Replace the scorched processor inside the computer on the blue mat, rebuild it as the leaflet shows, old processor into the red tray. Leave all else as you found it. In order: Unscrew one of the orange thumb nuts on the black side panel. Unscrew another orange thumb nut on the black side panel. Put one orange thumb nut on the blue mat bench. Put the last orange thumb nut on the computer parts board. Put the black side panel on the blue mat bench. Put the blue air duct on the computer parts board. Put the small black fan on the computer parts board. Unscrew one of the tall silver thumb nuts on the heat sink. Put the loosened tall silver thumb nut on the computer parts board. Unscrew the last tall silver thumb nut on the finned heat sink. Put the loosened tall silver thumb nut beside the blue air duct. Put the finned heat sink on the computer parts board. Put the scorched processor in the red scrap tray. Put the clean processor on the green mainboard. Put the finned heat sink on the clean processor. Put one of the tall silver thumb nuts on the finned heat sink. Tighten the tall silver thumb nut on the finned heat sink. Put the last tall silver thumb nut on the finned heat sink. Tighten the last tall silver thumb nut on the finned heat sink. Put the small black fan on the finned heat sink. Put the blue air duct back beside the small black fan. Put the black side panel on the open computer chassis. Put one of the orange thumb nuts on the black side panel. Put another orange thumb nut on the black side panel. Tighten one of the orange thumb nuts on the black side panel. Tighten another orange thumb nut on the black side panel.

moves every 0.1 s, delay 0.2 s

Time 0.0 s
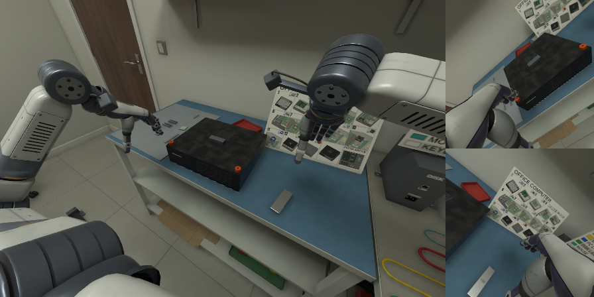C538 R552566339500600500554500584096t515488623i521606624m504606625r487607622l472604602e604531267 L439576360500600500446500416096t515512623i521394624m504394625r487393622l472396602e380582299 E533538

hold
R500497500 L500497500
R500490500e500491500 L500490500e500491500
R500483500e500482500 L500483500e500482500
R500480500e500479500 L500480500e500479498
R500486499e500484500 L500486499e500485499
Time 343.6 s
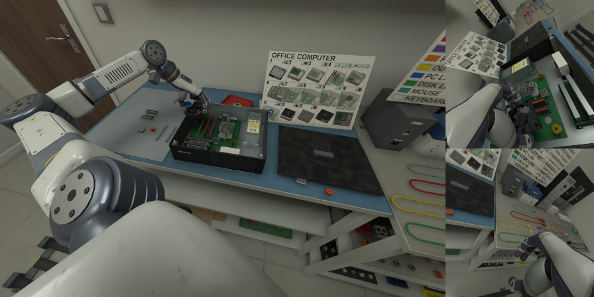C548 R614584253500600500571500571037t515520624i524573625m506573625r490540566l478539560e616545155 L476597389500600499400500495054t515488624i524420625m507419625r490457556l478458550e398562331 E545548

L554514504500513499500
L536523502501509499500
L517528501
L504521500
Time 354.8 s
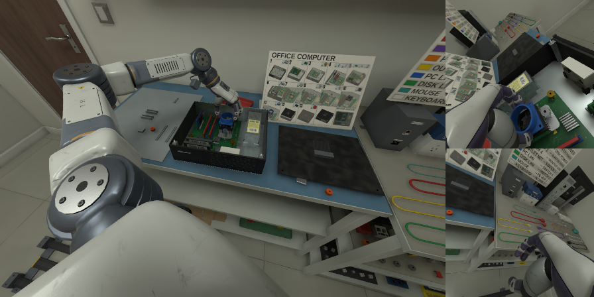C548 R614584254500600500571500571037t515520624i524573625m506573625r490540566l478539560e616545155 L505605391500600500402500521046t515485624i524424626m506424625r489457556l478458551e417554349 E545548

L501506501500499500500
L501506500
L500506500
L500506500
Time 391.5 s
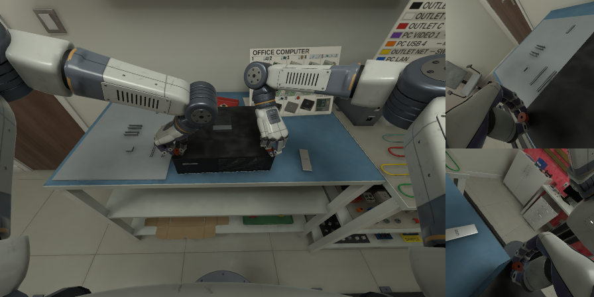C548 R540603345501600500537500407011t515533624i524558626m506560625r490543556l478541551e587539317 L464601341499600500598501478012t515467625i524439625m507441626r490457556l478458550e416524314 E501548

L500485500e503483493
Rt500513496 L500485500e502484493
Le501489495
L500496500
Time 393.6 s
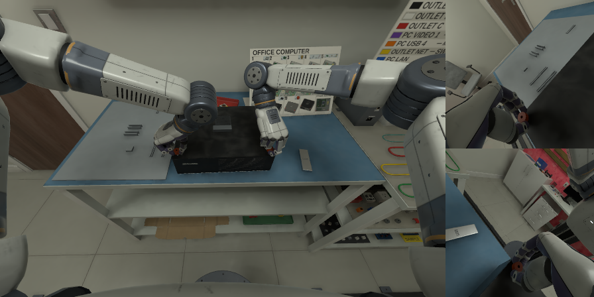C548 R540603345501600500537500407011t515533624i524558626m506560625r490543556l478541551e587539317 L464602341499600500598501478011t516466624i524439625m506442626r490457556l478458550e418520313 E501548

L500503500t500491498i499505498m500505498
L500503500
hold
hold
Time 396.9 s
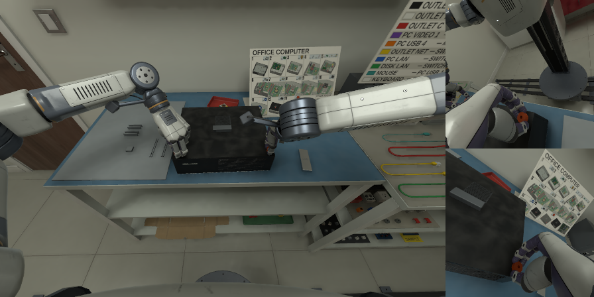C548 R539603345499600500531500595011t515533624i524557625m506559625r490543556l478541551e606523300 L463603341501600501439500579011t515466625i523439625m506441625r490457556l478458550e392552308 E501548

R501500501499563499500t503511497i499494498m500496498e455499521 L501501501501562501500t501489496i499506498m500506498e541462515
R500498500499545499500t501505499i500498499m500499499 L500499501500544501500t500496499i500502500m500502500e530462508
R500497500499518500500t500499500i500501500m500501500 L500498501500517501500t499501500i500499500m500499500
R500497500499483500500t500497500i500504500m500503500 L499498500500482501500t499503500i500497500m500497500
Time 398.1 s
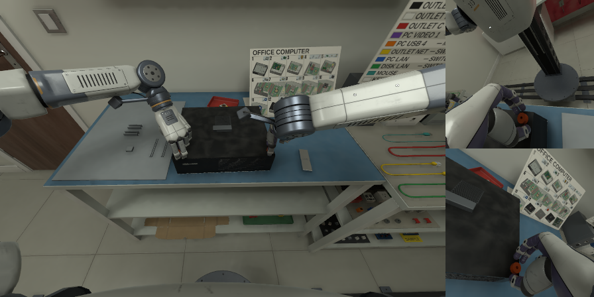C548 R539602345500600499521501598026t515526624i524567625m506567625r490541561l478540555e609523298 L463603341500600500431499573026t515473625i523433625m506433626r490459562l479460556e392540306 E501548

R500500501500456501500r500500502 L501499501500456498500r500500501
R500500501500463501500r500500502l500500502 L500500500500462499500l500500501
R501500501500466501500r500500502l500500502e511515494 L500500500500465499500l500500501e490485480
R501500501500468501500e513527497 L500499500500467499500
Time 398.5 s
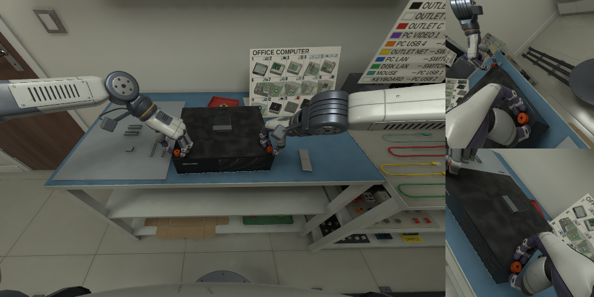C548 R539602345501600500451501587025t515526624i524567625m506567625r490541563l479539558e620525287 L463603341500600500400500509025t515473625i523433625m506433625r490460566l479461559e380537294 E501548

R501500501500469501500e512535501 L501499500500469499500
R500500500500470501500r500499501e508537505 L501499500500471500500
R500500500500470501500e504533507 L500500500500471500500
R500501500500471500500 L500500499500471500500e511472496
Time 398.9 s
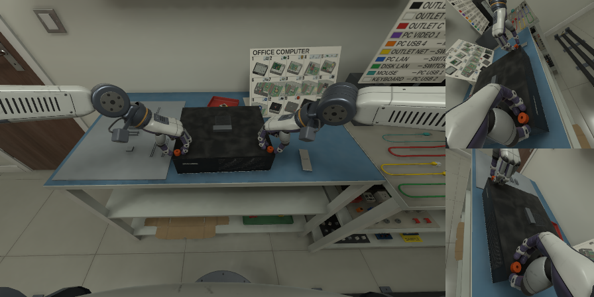C548 R539602345501600500419501558025t515526624i524567625m506567625r490541565l478539559e625534286 L463602341501600500406501465025t515473625i523433625m506433625r490460566l479461559e378530287 E501548

R501501500500471500500 L500500499499471500500e505488498
R500500501500471500500 L500500499499471500500e499505502
R499500501500471500500 L500501501500471500500e496516506
R499500501500471500500 L500500501500470500500e496521509
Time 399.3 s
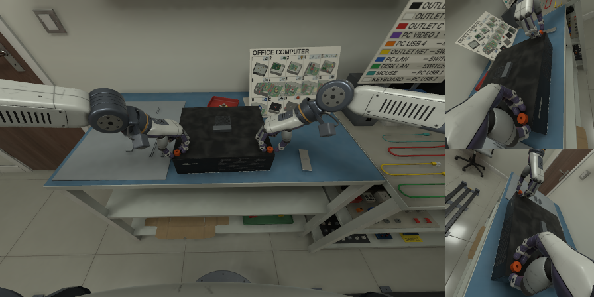C548 R539602345500600500402500522025t515526624i524567625m506567625r490540566l478539559e624544289 L463603341501600500427501432025t515473625i523433625m506433625r490460566l479461559e381520285 E501548

R500501500500462500500 L500500501500462500500e501527518
R500500500500451500500 L500500501500451500500e513522529
R500500501500442500500 L500500501500442500500
R500501501500438500500 L501500501500438500500
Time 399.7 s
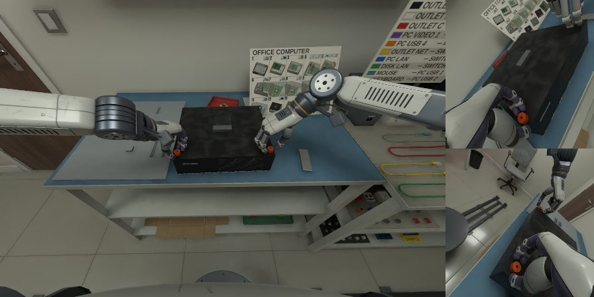C548 R539602345500600500402500479025t515526624i524567625m506567625r490540566l478539559e620547296 L463602341500600500462500407025t515473625i523433625m506433625r490460566l479461559e380528289 E501548

R500501500500436499500e454502535 L501500501499436500500e557488543
R500501500500434499500 L501500500499434501500e561484538
R499500500500434499500e453484525 L500500499499433501500
R500500500500435499500e456466517 L500500499499434501500e550493524
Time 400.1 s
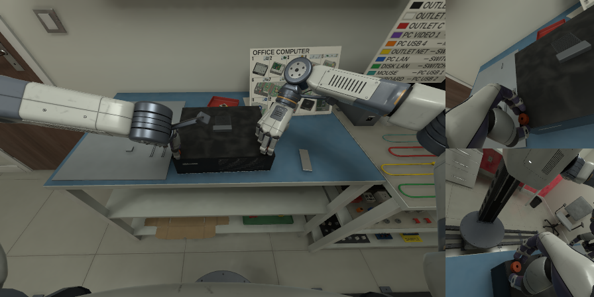C548 R539602345499600500448500415025t515526624i524567625m506567625r490540566l478539559e604550309 L463602341502600500541500409025t515473625i523433625m506433625r490460566l479461559e394528304 E501548

R500499501501447499500t500505500i500496500m500496500e466464509 L500501499498447501500t500494500i500505500m500505500e539491515
R501501500501470498500 L500501499499471501500
Rt500505500i500496500m500496500 L501501499t500494500i500505500m500505500
Rt500505500i500496500m500496500 L501501500499499500500t500500499i500505500m500505500
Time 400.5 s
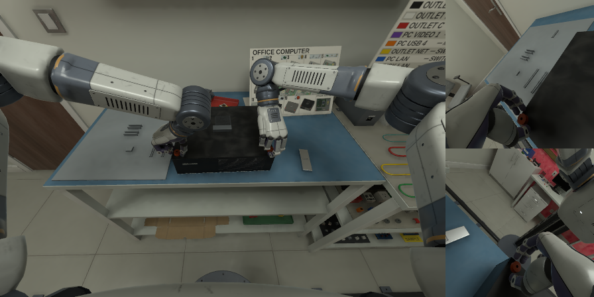C548 R539602345499600500529500404024t515527624i524566625m506566625r490540566l478539559e588540317 L463602341501600501595499470024t515473625i523434625m506434625r490460566l479461559e413525313 E501548

Rt501500500i500496500m500496500 Li500505500m500505500
Rt501499500i500495500m500496500 L499501500t500499500i500503500m500502500
Rt500502499i500497500m501500500 Lt501492499i500501499m500500499
Rt500507498i499499499m500499499r500500499 Lt501486497i499502498m500501498r500500497l500500498
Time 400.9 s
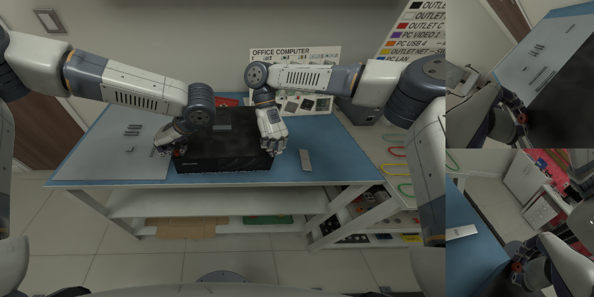C548 R539602345500600500537500407015t515531625i524561625m506561625r490540566l478539559e587539317 L463603341500600500598500478015t515470624i524440626m506440625r490460566l479461559e415524314 E501548

Rt501511497i499498498m500497498r500500497l501500497 L501501500500500500500m500502498l501500497
R500500501500513500500t501512497i499497499m500495498 L500501500500513500500i499505499m500504499r500500497
R500500500499537500500m500495498r500500497e516502494 L499500500500537500500t501488497i499506499m499505499r500500497l501499497e482493489
R500500499499557501500i499496499r500500497l501501497 L499500500500556500500t502487496m499506498r500500497
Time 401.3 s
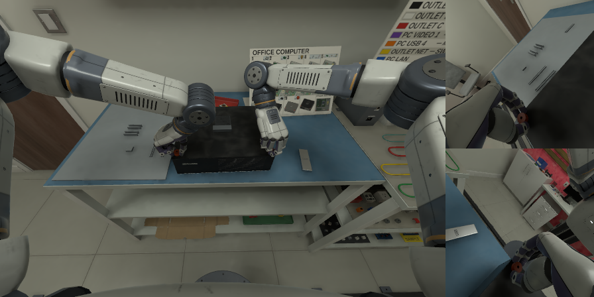C548 R539602345500600500537500407013t515532624i523559625m506561625r490540565l478539559e587539317 L463603341501600500597499478012t515467624i524440625m507440625r490460564l479461558e415524314 E501548

R500500499500564501500t502511497i499495498m499494498e538501481 L500500500501564500500t501485496i499506498l500500498e456497475
R499500499500566500500t502513496r500500497 L500501500501565500500r500500497l500500498
R499500500500567500500t503514496i499495498m500494497r500501497l500500498e546496469 L500500500501566500500l500500498e443509463
R499500500500563500500l500500498 L499500500500563500500t500486495i499506498r500499497l500499498
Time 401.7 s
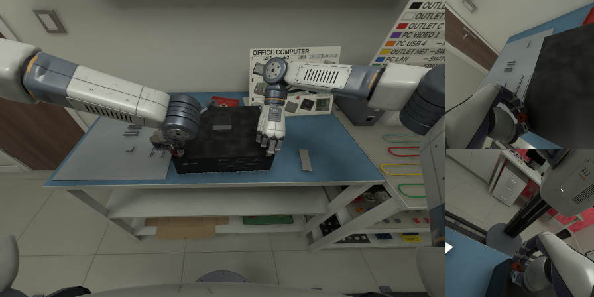C548 R539603345500600500475500403012t514533624i523559625m506560625r490540561l479540555e596540313 L463603341500600499566499425011t516467624i523441625m506441625r490460561l479460555e405522308 E501548

R499500500500559501500t502514496r500501497l500500498e540492465 L500500500500559500500e451514460
R499500500500554501500l500501498 L500500500501555499500e465509465
R499500500500546501500 L500500500501546499500r499499499l500499499
R499500500500540501500r500501499 L500500500500540499500
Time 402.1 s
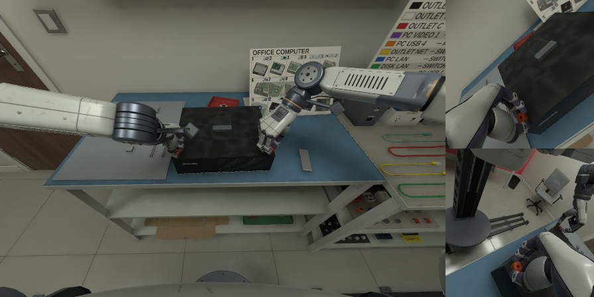C548 R539603345501600499410501456011t515533624i523559625m506559624r490541558l479540553e613538301 L463603341499600499486499401010t516466624i524440625m505441625r490459558l479460552e384527294 E501548

R499500500500536500500e511483480 L500501500500536500500
R499500501501533500500 L500500500500534499500r500499499l500499499e492511495
R499499501501531500500r499501499l500501499 L500500500501531499500e492521499
R499500501500529500500 L500500500500529499500e492531503
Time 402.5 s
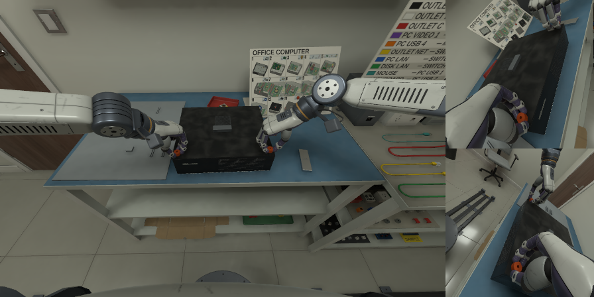C548 R539603345500600499401500513011t515533624i523559625m506559624r490541557l478541551e621534291 L463603341499600500434499425011t515466624i524441625m505440625r490458557l478459552e378528286 E501548

R499500501500528500500 L501500500500529500500e494534506
R499500501500528499500 L501500500500529500500e498532509
R499500501500528499500e478462497 L500500500500528500500
R499500501500526499500e487480499 L500500500500526500500
